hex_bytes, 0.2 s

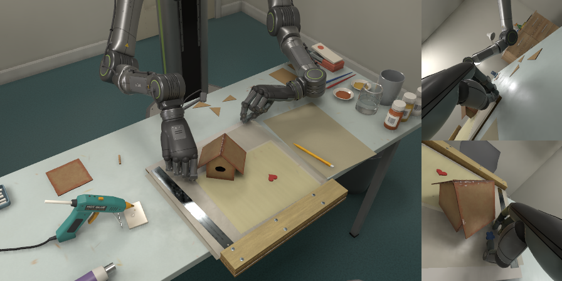R -66 809 748, 0 100 -1, 29 -1 -96, 16, tips 20 32 128, 20 80 129, 8 51 89, -12 48 79, -26 47 71. L 117 796 971, -57 70 -42, 77 64 1, 0, tips 17 -57 145, 28 -63 150, 8 -64 151, -12 -49 74, -26 -47 67. Camera 1557, 0 68 74, 100 0 0

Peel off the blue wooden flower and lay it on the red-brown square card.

80480881A800800800DBB800800800800800800800800800800800800800800800800800800800800800FF2800800800800800800800800800800800800800800800
